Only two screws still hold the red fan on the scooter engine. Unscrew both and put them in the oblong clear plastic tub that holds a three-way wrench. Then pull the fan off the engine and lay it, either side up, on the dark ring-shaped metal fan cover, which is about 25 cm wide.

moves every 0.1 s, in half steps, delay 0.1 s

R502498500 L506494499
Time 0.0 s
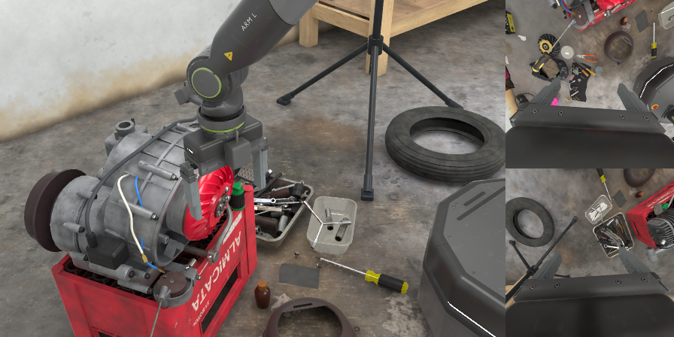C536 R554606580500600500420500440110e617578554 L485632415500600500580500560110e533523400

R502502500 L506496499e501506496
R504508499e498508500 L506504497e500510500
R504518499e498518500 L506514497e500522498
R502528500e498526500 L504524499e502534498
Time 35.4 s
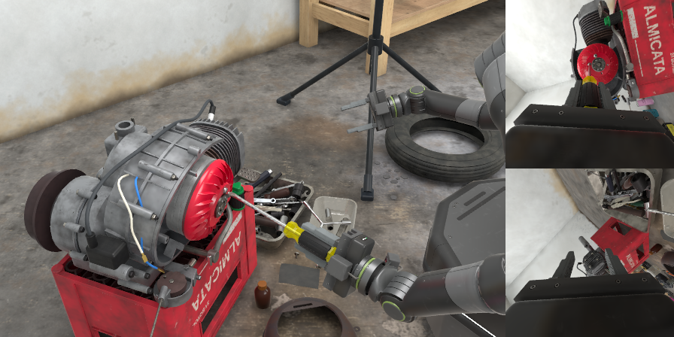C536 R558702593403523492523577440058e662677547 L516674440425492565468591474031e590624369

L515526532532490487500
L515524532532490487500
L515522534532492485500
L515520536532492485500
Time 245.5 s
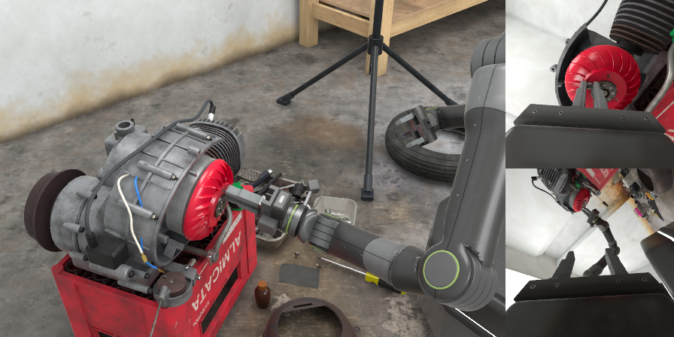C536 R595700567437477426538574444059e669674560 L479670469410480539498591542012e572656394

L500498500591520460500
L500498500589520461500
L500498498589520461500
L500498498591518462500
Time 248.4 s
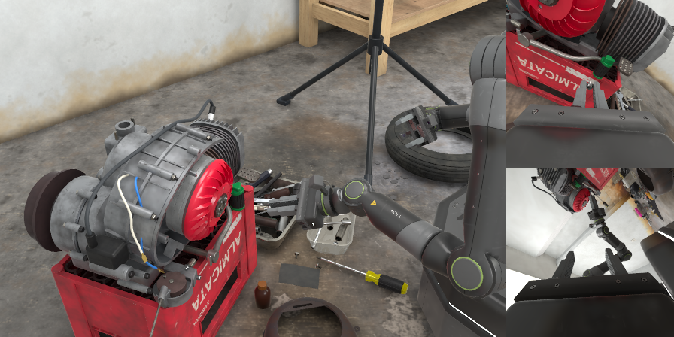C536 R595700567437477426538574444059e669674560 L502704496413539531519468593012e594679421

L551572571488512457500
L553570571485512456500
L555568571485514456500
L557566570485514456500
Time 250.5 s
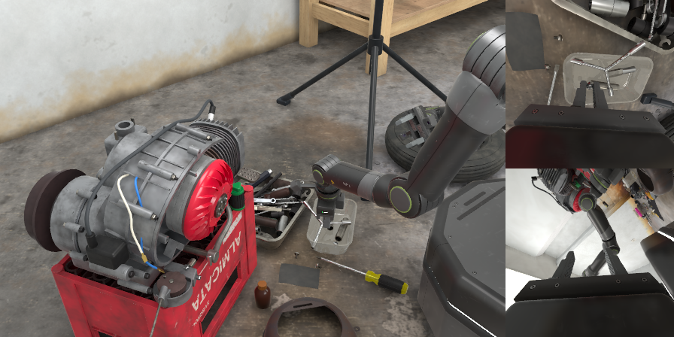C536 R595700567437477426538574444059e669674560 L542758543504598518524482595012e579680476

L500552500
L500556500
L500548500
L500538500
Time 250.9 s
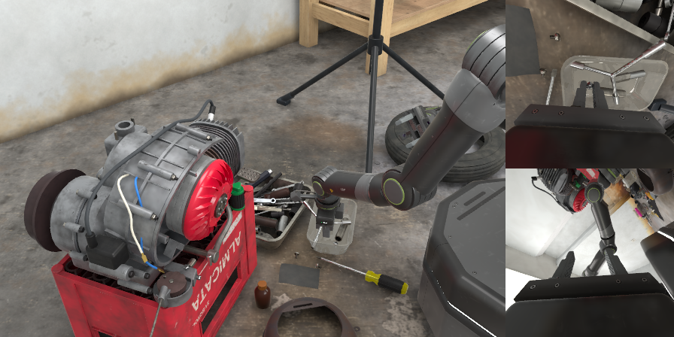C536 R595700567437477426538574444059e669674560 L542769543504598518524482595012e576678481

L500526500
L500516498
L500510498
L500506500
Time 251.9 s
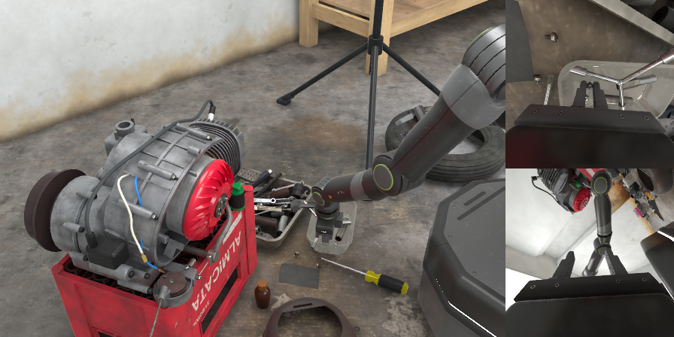C536 R595700567437477426538574444059e669674560 L542775543504598518524481595012e572674488

hold
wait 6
L500498500500500500510
hold
hold
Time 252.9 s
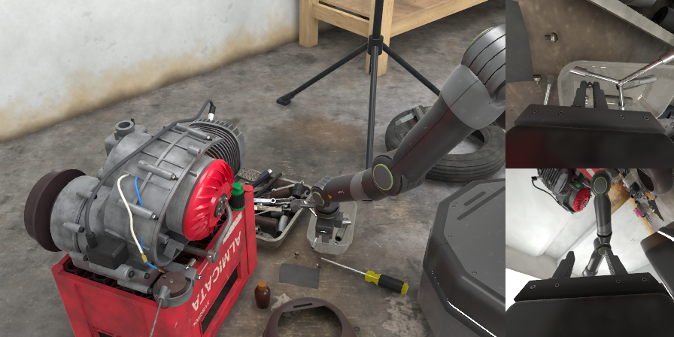C536 R595700567437477426538574444059e669674560 L542775543504598518524482595012e572674488

hold
hold
L499482496
L501456490
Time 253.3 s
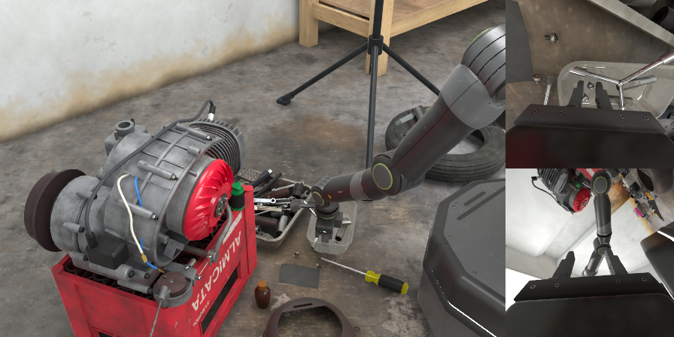C536 R595700567437477426538574444059e669674560 L542775543504598518524482595022e572674488

L499440480500500500497
L496434476
L489432465500500502487
L481432450503498508500
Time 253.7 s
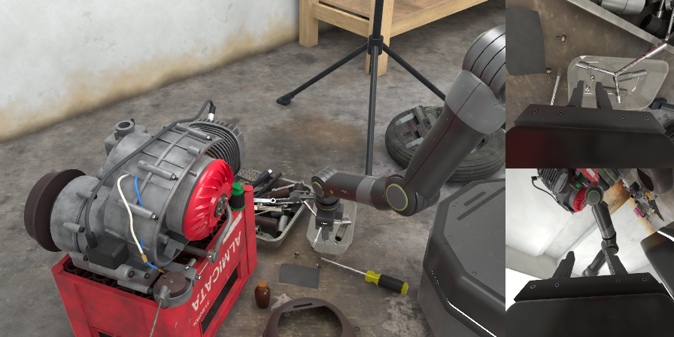C536 R595700567437477426538574444059e669674560 L541764540504598518524482595022e578680476

L469434440508494515500
L454432438512492527500
L447426439515490536500
L444424437516490538500
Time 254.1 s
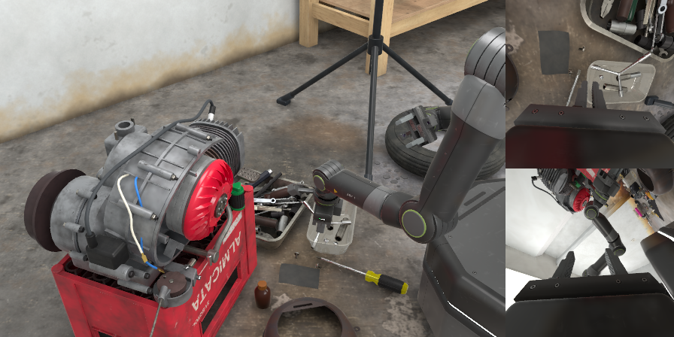C536 R595700567437477426538574444059e669674560 L534749528492597523523479595008e583683458

L446422435516490538500
L448420437516490538500
L450418437514490538500
L450418437513490536500
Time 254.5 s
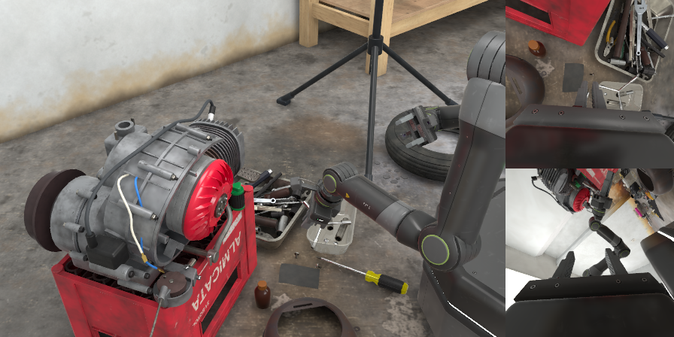C536 R595700567437477426538574444059e669674560 L523732514463587533522474594008e587683438

L450416437513490536500
L452414436514492538500
L454414436514492538500
L456412436513492536500
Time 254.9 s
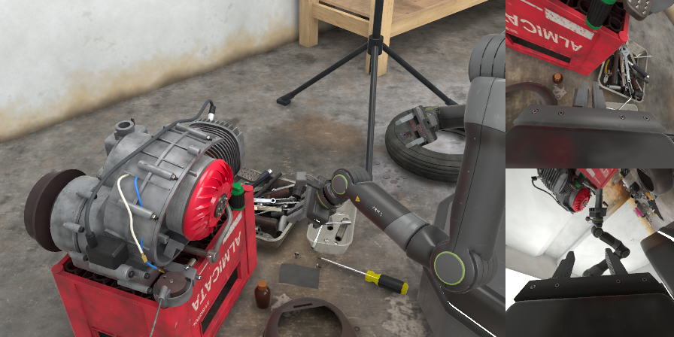C536 R595700567437477426538574444059e669674560 L512714501439570538523471593008e587678420

L458410435513494536500
L458410437513496536500
L459410439513496534500
L461408439511498535500
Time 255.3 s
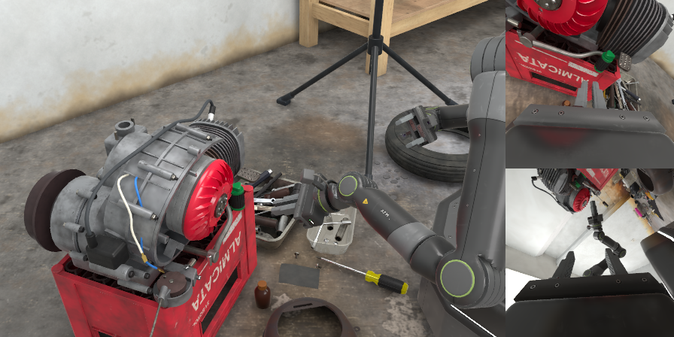C536 R595700567437477426538574444059e669674560 L503695487422548540527468591008e582666402

L461406439512500537500
L461408441512500537500
L460410447511502535500
L461416453511504533500
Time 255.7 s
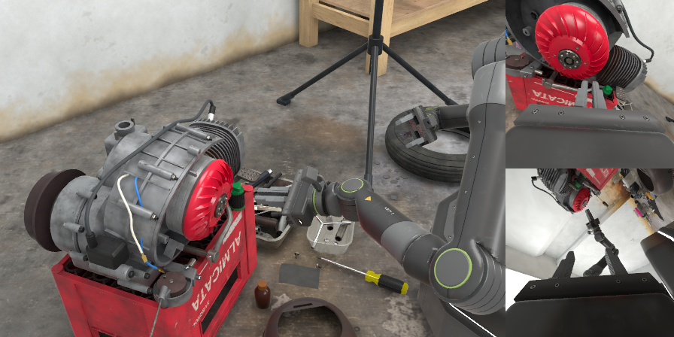C536 R595700567437477426538574444059e669674560 L494676474413523543535468588008e572647386

L459436472508504525500
L455464497
L463484510
L481494507
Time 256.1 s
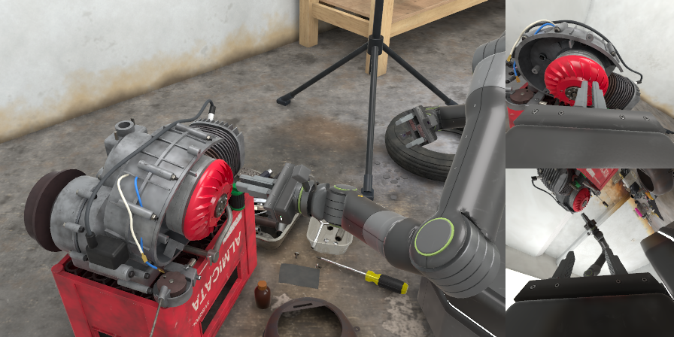C536 R595700567437477426538574444059e669674560 L485663469412506547543470585008e561631382

hold
L500496500
hold
hold
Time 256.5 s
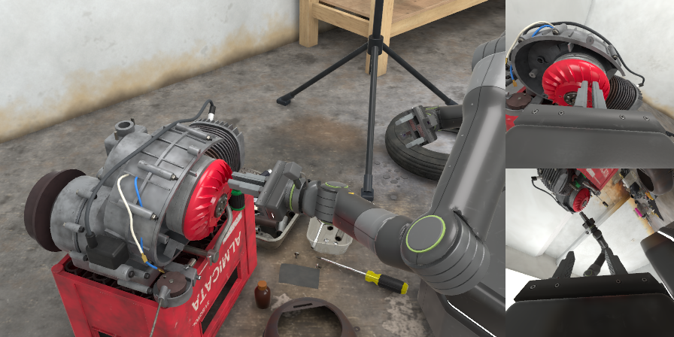C536 R595700567437477426538574444059e669674560 L482662469412506546543470585008e560632383

hold
L495494505
L487492508
L483492509
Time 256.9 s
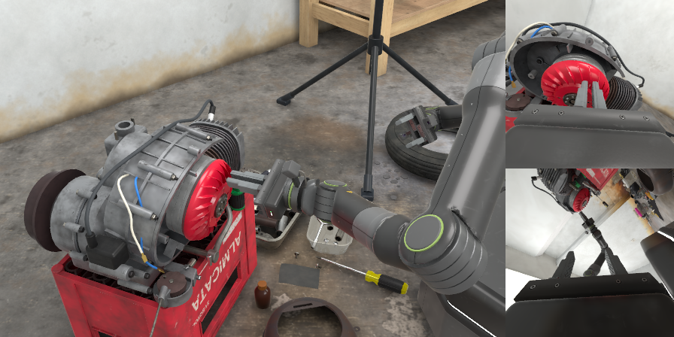C536 R595700567437477426538574444059e669674560 L481661470412506546543470585008e559632383

L487494506
L488494504
L490496503
hold
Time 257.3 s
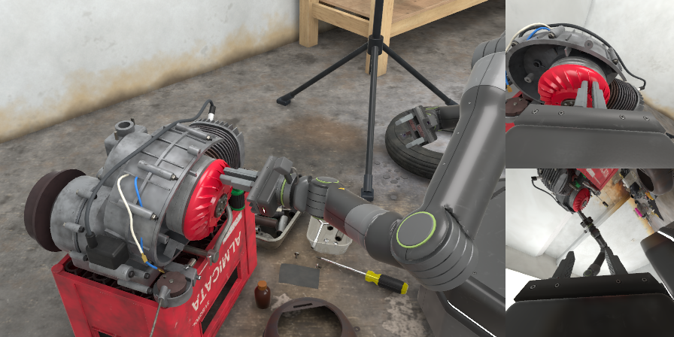C536 R595700567437477426538574444059e669674560 L478661472411506546543470585008e557632385

hold
L502496500500500500492
hold
hold
hold
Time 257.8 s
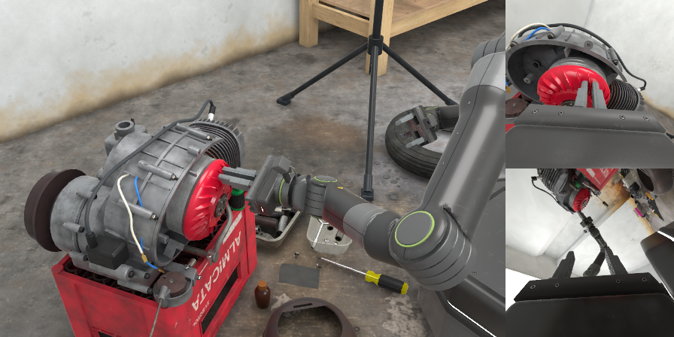C536 R595700567437477426538574444059e669674560 L477660472411506546542470585008e556632385

hold
L502498500
hold
L504498499
L508500497
L512500496
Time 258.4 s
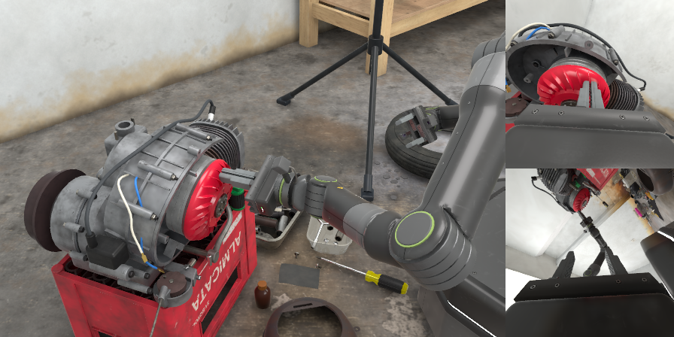C536 R595700567437477426538574444059e669674560 L477661472411506546542469585002e556632385

L515500494
L517500493
L521500491
L527500488
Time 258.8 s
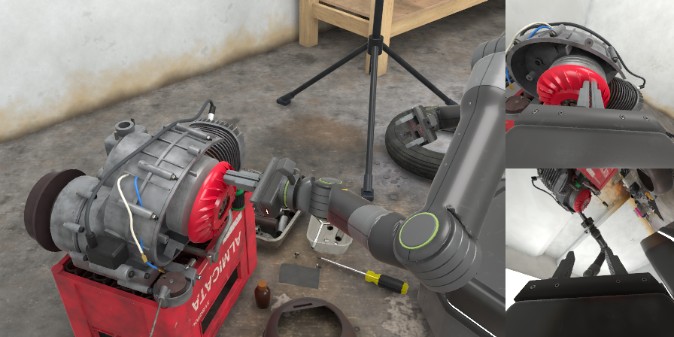C536 R595700567437477426538574444059e669674560 L480661471412506546542470585002e558632384

L532504485
L538506484
L538504484
L525500490
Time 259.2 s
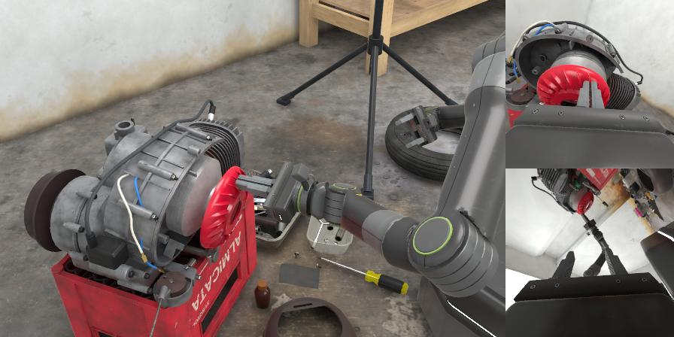C536 R595700567437477426538574444059e669674560 L487663468412506546542470585002e563631381

hold
hold
hold
L520514485507494493500
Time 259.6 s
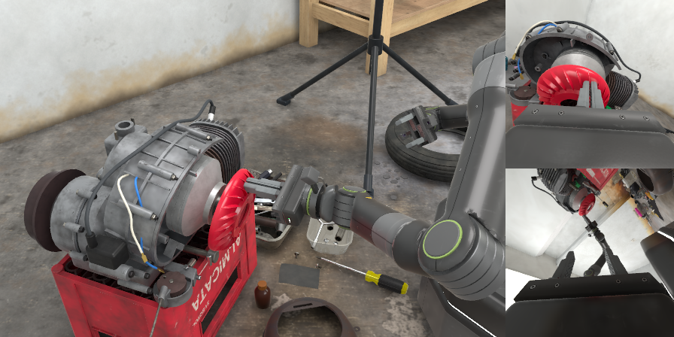C536 R595700567437477426538574444059e669674560 L490663467411506546542470585002e565631380

L536534470514486484500
L531550465522478472500
L517562467529474463500
L512568470530470459500
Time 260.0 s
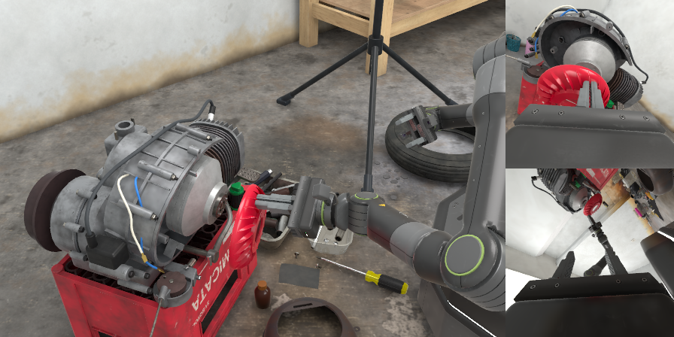C536 R595700567437477426538574445059e669674560 L495672461408516536525453585002e573636379

L514568470528468457500
L516568471528468457500
L518572473530468459500
L519572475528468459500
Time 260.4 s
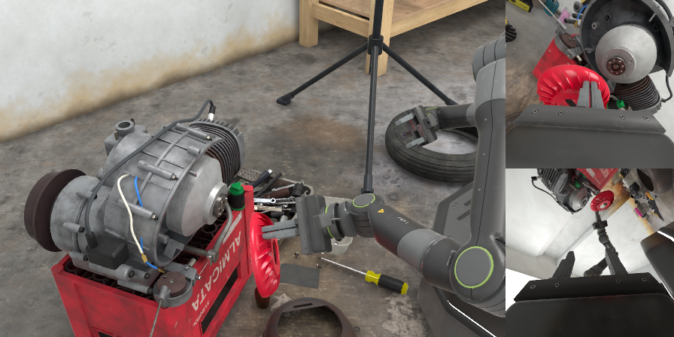C536 R595700567437477426538574444059e669674560 L498688454410539520487433573002e578643381

L521572477528466457500
L523570478528466457500
L525570480528466459500
L525570480526466460500
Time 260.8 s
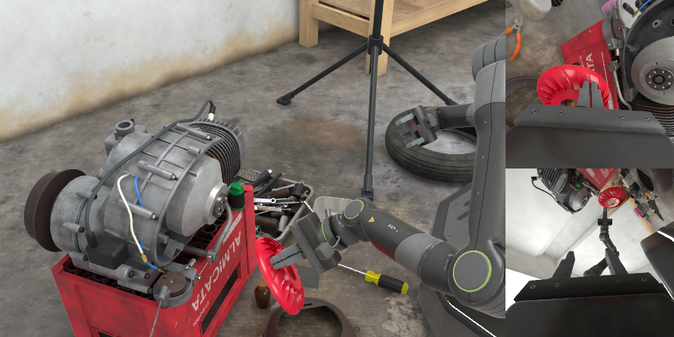C536 R595700567437477426538574444059e669674560 L503705449423563510449430550002e579646383

L528568482526466458500
L528566484526466458500
L530564485526464460500
L530562487526464460500
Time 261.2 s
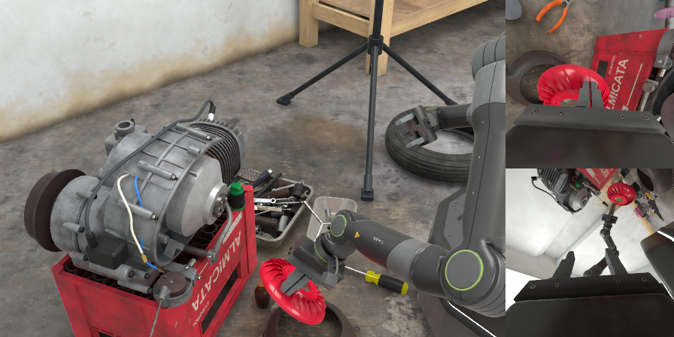C536 R595700567437477426538574444059e669674560 L508720445445583506419445519002e576648385

L533562489526464460500
L533560489526462460500
L535556491527462462500
L535554491527462462500
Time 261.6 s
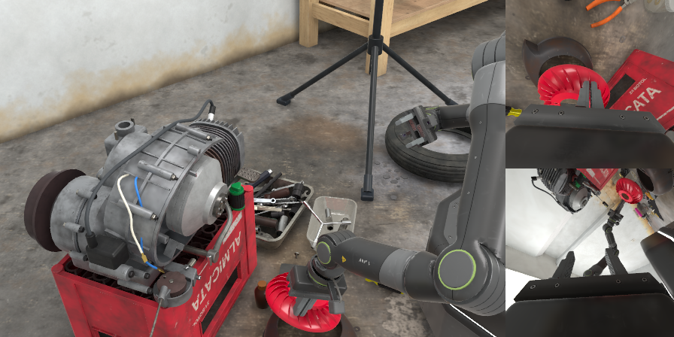C536 R595700567437477426538574444059e669674560 L515735443470595512405472485002e575649387

L533552491525462464500
L525550494518472473500
L516550498512484484500
L508550499507492493500
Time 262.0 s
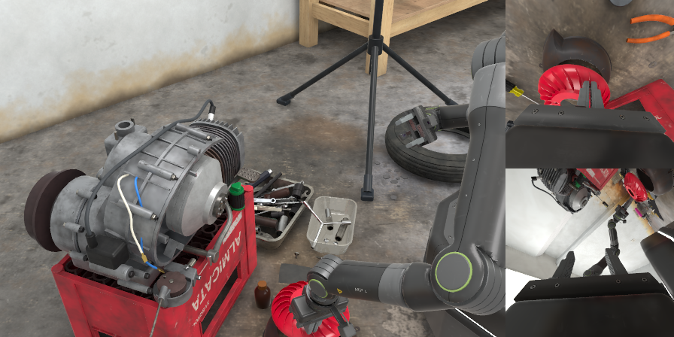C536 R595700567437477426538574444059e669674560 L521747441488597522408498460002e575653390

L502548500
L500534500500500500500
L500520500
L502512500
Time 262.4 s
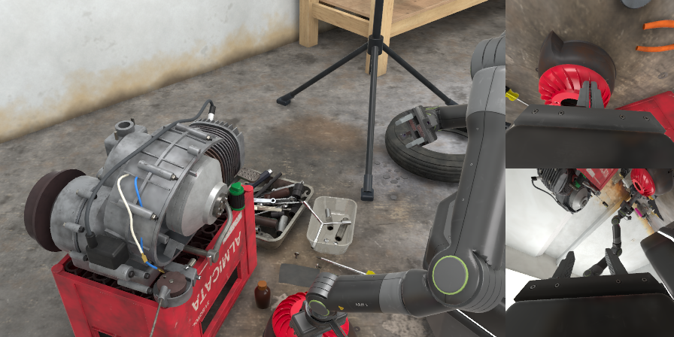C536 R595700567437477426538574444059e669674560 L522756441490597523409501458002e576659396

L500506500
hold
L502502498
hold
hold
L500498500500500500500
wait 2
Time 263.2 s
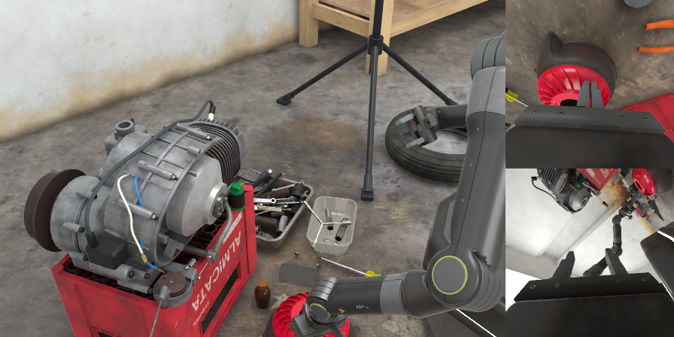C536 R595700567437477426538574444059e669674560 L522758441490597524409501458002e576660397

hold
L500498500500500500510
L500498500500500500507
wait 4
L500494500
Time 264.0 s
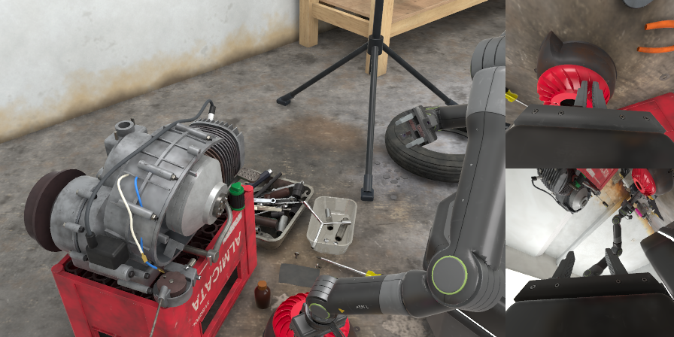C536 R595700567437477426538574444059e669674560 L522758441490597524409501458009e576660397

L502486500
L502470498
L500446500
L506426499
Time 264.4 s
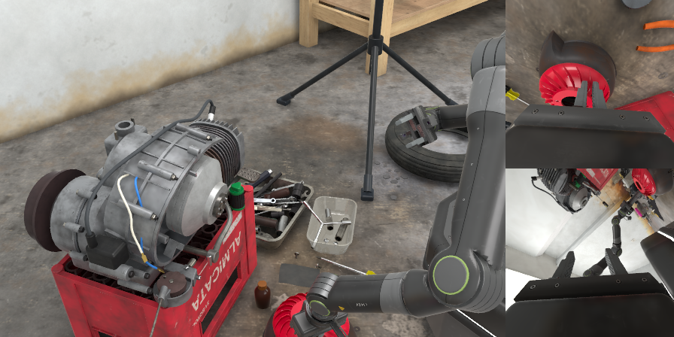C536 R595700567437477426538574444059e669674560 L522754441490597524409501458009e576658395

L518416497
L535412493
L553414492
L556430494500500500500
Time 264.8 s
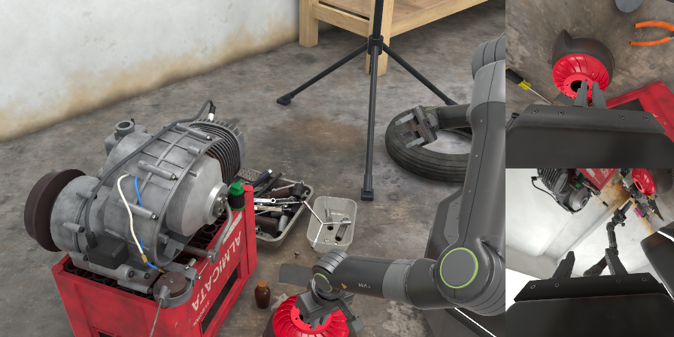C536 R595700567437477426538574444059e669674560 L526737440490597523409501458009e574645383

L532464497
L510490499
hold
hold
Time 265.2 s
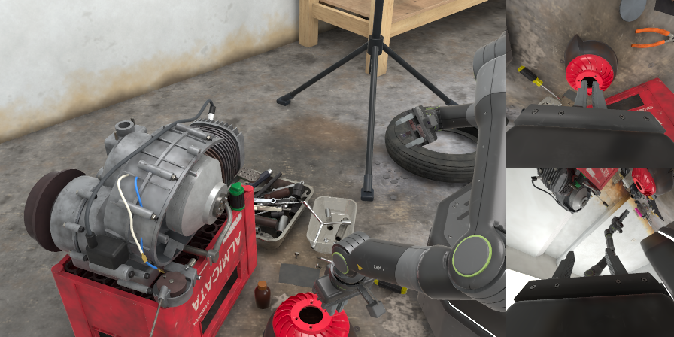C536 R595700567437477426538574444059e669674560 L533728439490597523409501458009e575635377

hold
L500498500
hold
hold
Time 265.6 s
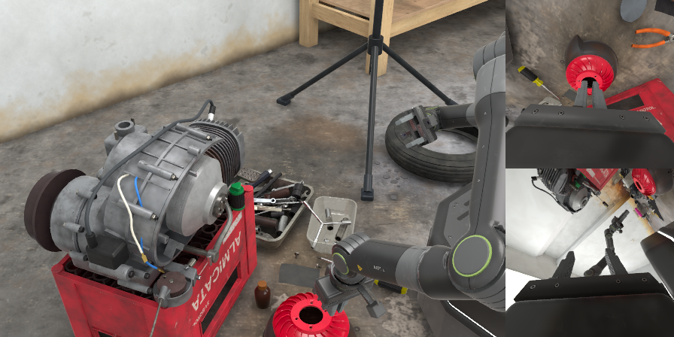C536 R595700567437477426538574444059e669674560 L533728439490597523409501458009e575635377

hold
hold
hold
hold
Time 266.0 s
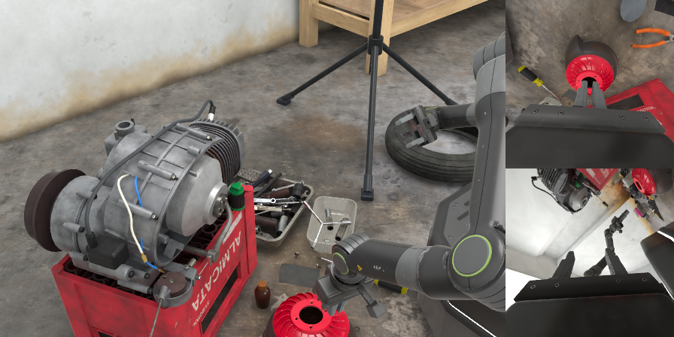C536 R595700567437477426538574444059e669674560 L533728439490597523409501458009e575635377

done
